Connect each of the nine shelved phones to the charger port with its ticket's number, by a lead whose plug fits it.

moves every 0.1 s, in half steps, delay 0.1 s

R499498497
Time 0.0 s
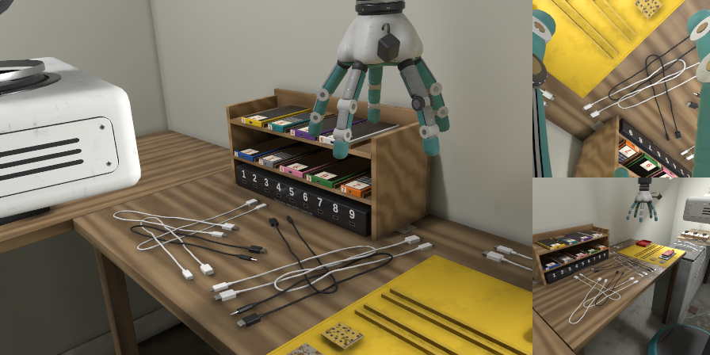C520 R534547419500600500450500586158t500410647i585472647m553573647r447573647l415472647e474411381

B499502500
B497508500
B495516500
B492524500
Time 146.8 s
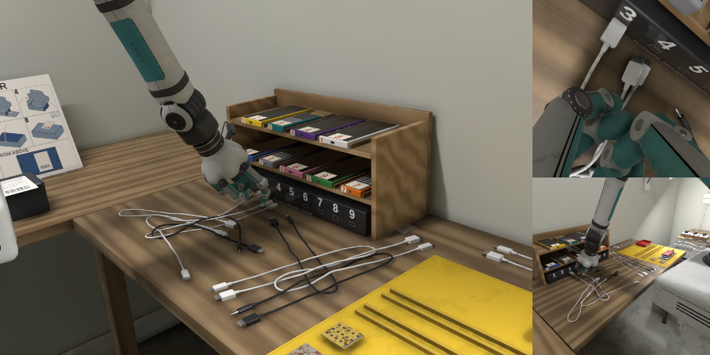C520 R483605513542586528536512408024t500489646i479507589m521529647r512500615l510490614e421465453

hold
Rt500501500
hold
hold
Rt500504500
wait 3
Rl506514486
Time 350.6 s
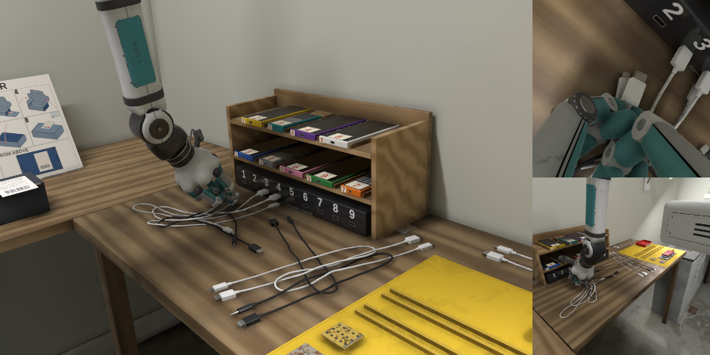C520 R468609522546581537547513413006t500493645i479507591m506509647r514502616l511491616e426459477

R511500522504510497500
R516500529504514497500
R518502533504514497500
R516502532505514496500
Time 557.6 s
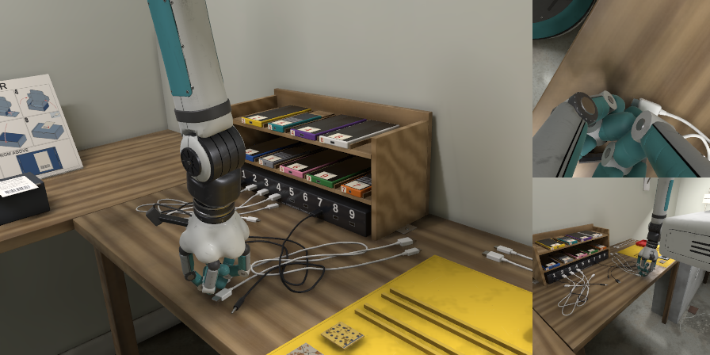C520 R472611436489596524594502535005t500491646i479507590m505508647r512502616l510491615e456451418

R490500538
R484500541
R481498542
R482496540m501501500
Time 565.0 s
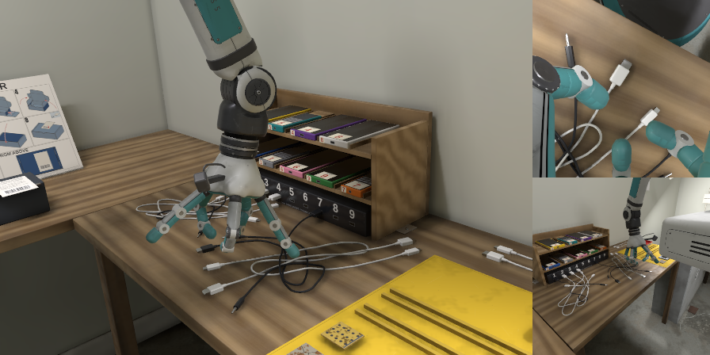C520 R475596440476596486480509598044t500470632i613464629m518524633r483524632l390465632e448444433

Ri480506514r503496504
Ri478507513r500500505l521507514
Ri477507510r498503505l522507512
Ri477507509r497504505l523507511
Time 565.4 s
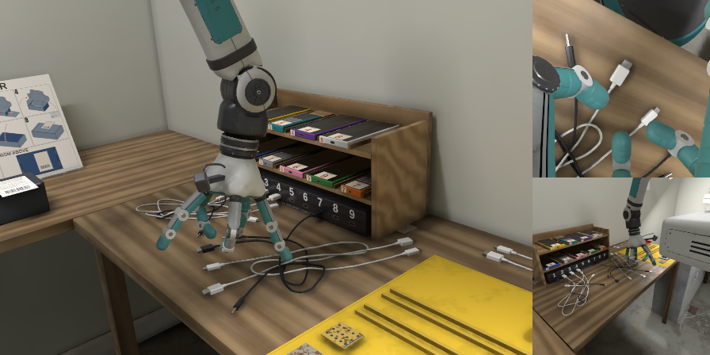C520 R475596440476596486480509598040t500470632i594470642m518524633r486520637l404469643e448444433

Ri476508506r496505505l521506508
Ri476508504r496505505l516505505
Ri476508502r497504504
Ri476508500l506502501
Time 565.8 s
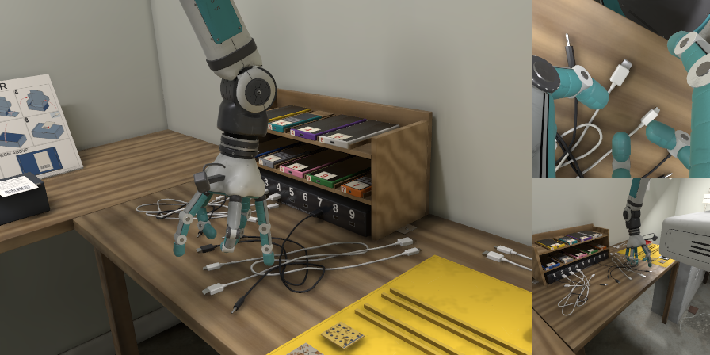C520 R475596440476596486480509598045t500470632i565479652m518524633r482525644l429477654e448444433

Ri476508498l506502500
Ri477508496l506502500
Ri477507494l507502500
Ri478507492l508503500
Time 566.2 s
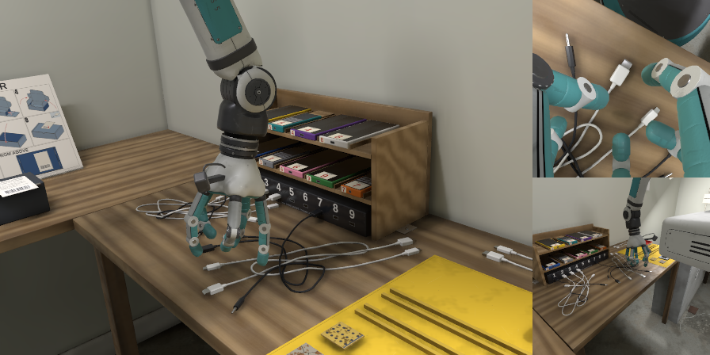C520 R475596440476596486480509598047t500470632i537488651m518524633r480528646l438480655e448444433

Ri479507490l508503499
Ri480506489l508503499
Ri481506487l508502499
Ri483506486l508502498
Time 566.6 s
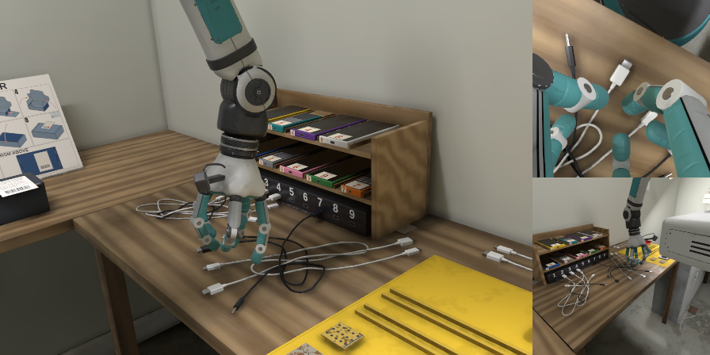C520 R475596440476596486480509598047t500470632i508497638m518524633r480528646l449484654e448444433

Ri484505485l507502498
Ri486505483l507502498
Ri487504483l507502497
Ri489504482l506502497
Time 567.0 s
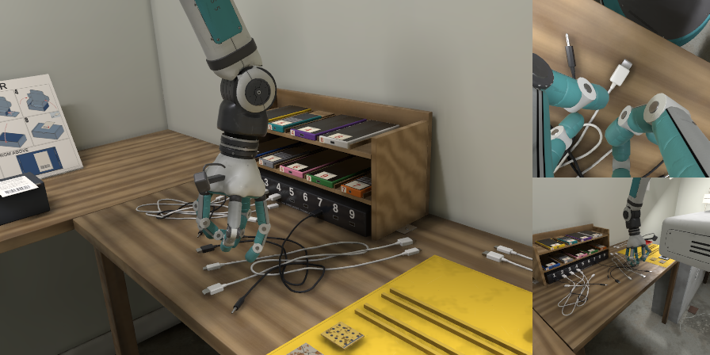C520 R475596440476596486480509598047t500470632i491503623m518524633r480528646l457486652e448444433

Ri492503483l506502497
Ri495501487l506502496
Ri498500489
Ri500500491
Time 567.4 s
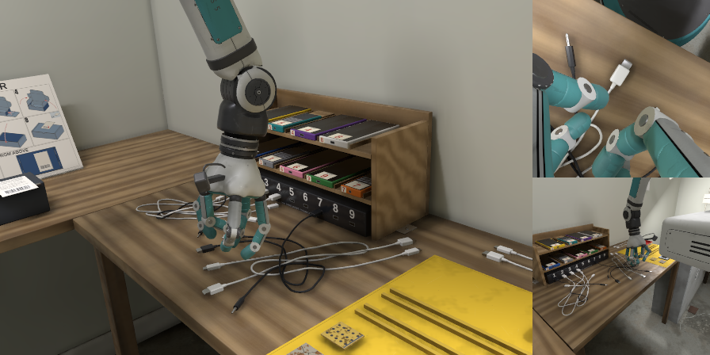C520 R475596440476596486480509598047t500470632i480507602m518524633r480528646l465488648e448444433

hold
hold
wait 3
Rr507491501l511504500
Rr506492502l510503502
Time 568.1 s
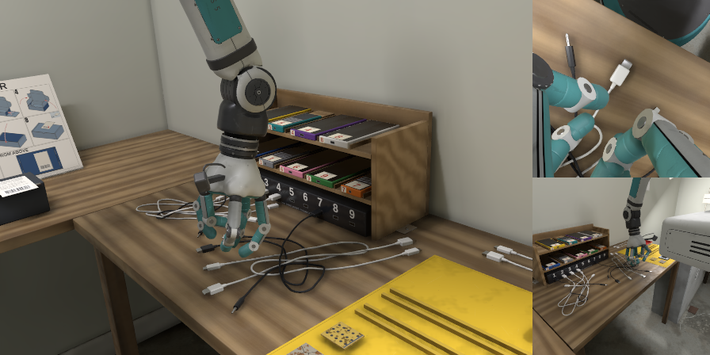C520 R475596440476596486480509598047t500470632i480507594m518524633r480528646l468489646e448444433

Rr512483490l520507490
Rr512483490l520507489
Rr512483488l520507488
Rr511485486l517506486
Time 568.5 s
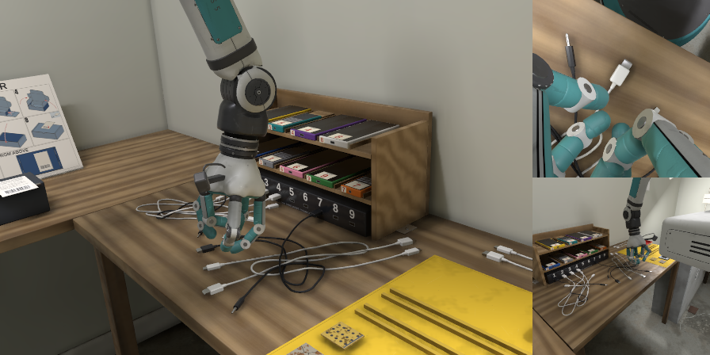C520 R475596440476596486480509598034t500470632i480507594m518524633r491512641l486496640e448444433

Rr510485486l516506485
Rr508485485l515508485
Rr505485484l513509484
Rr504484484l512511484
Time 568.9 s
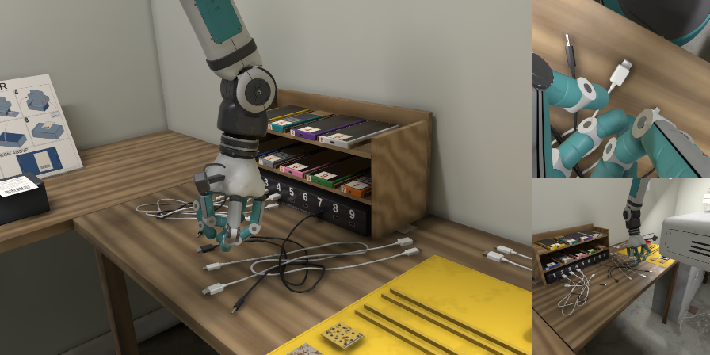C520 R475596440476596486480509598029t500470632i480507594m518524633r506504630l503494629e448444433

Rr502484484l511511483
Rr501484483l510512483
R501500498499500502500r500484484l509513483
R501516498493500508500r500484483l509514483
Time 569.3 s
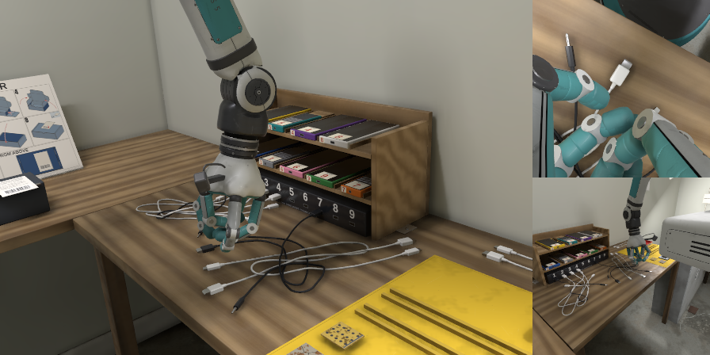C520 R475596440476596486480509598031t500470633i480507594m518524633r511501623l509492622e448445433

R500532500485500515500r499484483l508514483
R502540501481500517500r499484483l508514483
R503538499482500515500r498484483l508514483
R499522497488500509500r498484483l507514483
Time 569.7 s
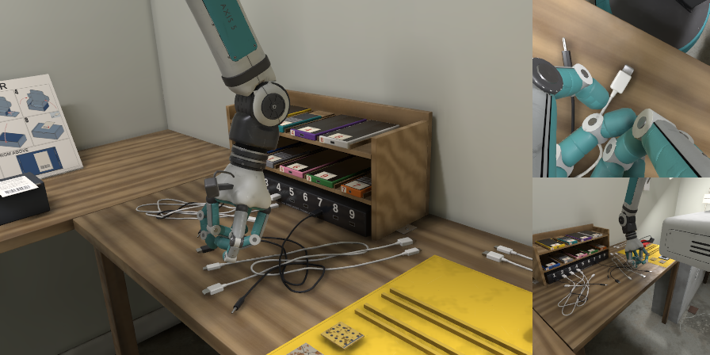C520 R476603440466591475479518596033t500470632i480507594m518524633r513501619l510491619e454457438

R497506498
Rr497484483l507514483
hold
Rr498487488l505512488
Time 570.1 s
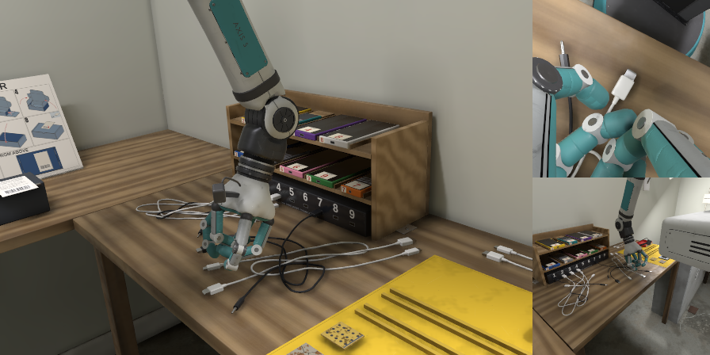C520 R476605440464589472478521595033t500470632i480507593m518524633r513501618l511491617e454459439

Rr498487488l505512488
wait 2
Rm496494502
hold
Rm492490492
Rm492489491
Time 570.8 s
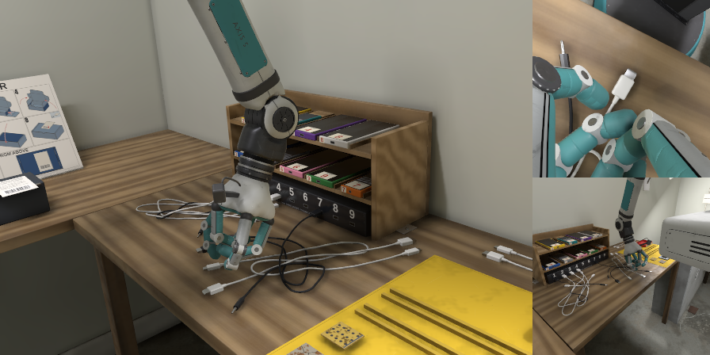C520 R476605440464589472478521595029t500470632i480507593m515520634r513501618l511491617e454459439

Rm492490491
Rm493490490l505512488
Rm493490490r498488487l505512488
Rm493491490
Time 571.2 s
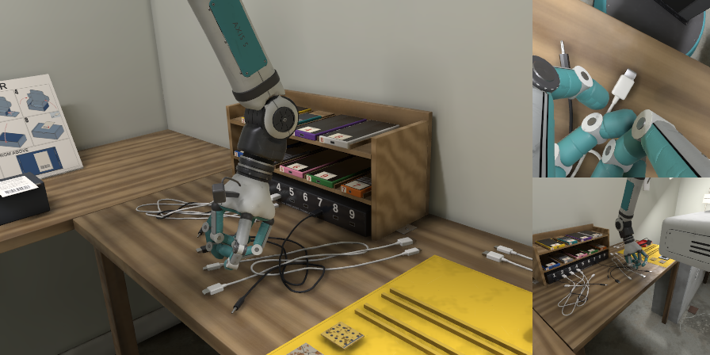C520 R476605440464589472478521595025t500470632i479507592m511514630r513501617l511490616e454459439

Rm492491490l505512488
Rm492491490l505512488
hold
Rm492491490l505512488
R499500497m496496496r499494495l502505495
R496510495502500501500
R491522491
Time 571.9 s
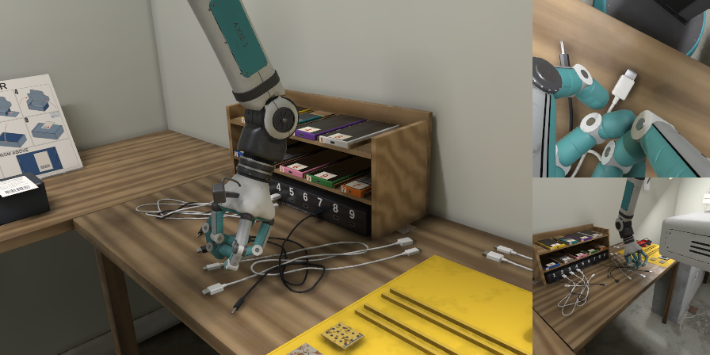C520 R475606440464589473478520595024t500470632i479507591m511513630r513500616l510490615e455459438

R488532489m496496496
R486536488
R490532490
R492522493
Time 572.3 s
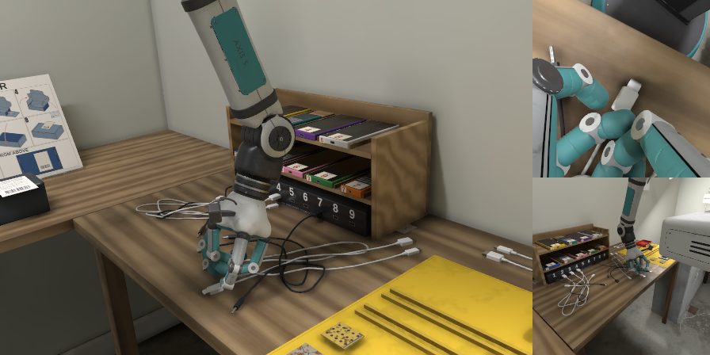C520 R473613438463589473478520595024t500470632i479507591m511513630r513500616l510489615e457464439

R495512497
R497506498
hold
hold
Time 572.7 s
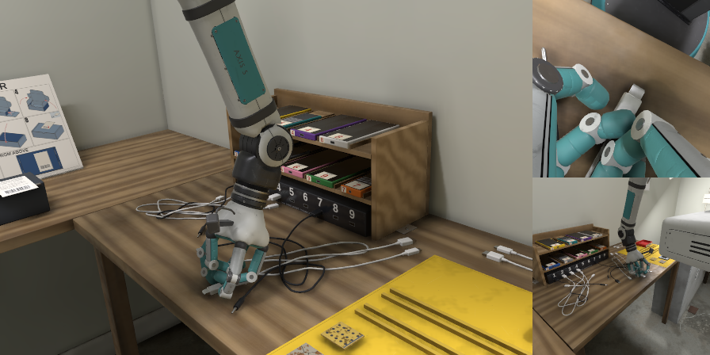C520 R472615438463589473478520595024t500470632i479507591m511513630r513500616l510489615e458466439

hold
Rt500503504
hold
Rt500505501
Rt500510496
R498502499t500510496
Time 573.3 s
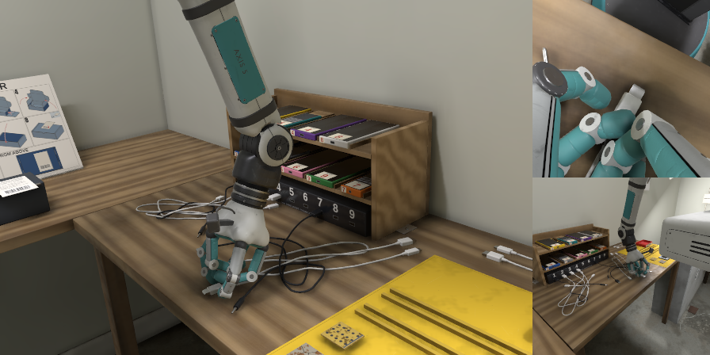C520 R472615437463589473478520595021t500474635i479507591m511513630r513500616l510489615e458466439

Rt500509496
Rt500509495
Rt500509495
Rt500509495
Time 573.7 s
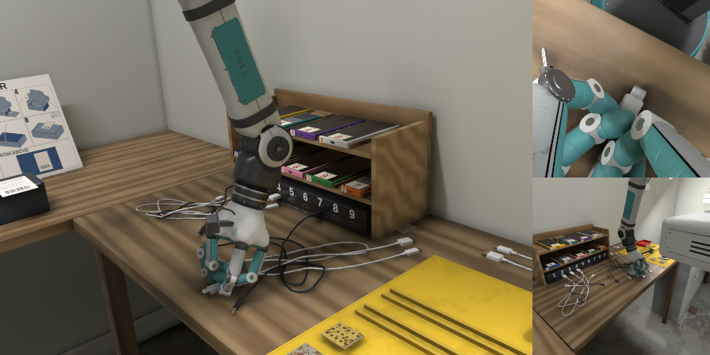C520 R472615438463589473478520595014t500484631i479507591m511513630r513500616l510490615e458466439

Rt500508496
Rt500508496m496496496
Rt500508496m496496496
Rt500509495
hold
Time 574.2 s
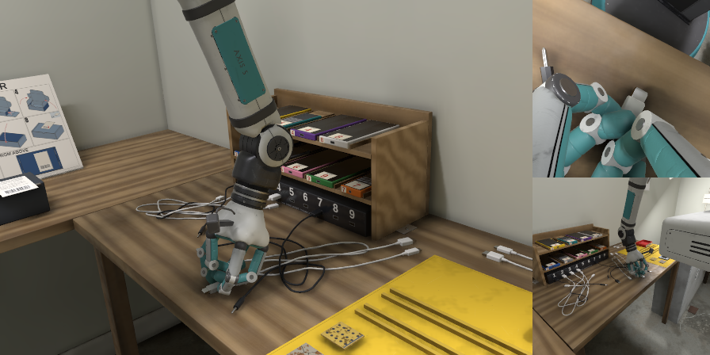C520 R472615437463589473478520595014t500487632i479507591m511515631r513501616l510490615e458466439

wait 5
R498502499
R498504499
hold
hold
hold
R498494499
R498484499r499494495
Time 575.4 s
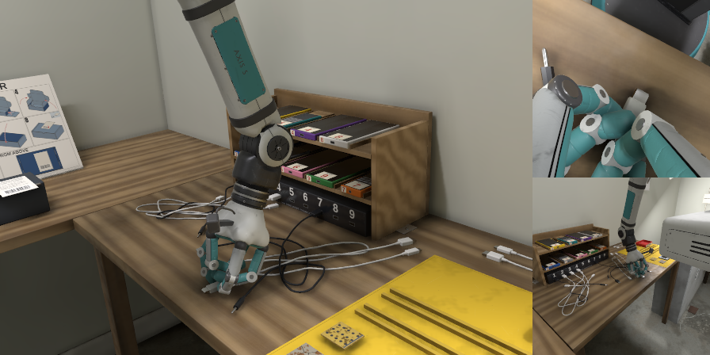C520 R472615437463589473478520595013t500489632i479507591m511516631r513501616l510490615e458466439

R499476497
R499474497
R498482499t500506495
hold
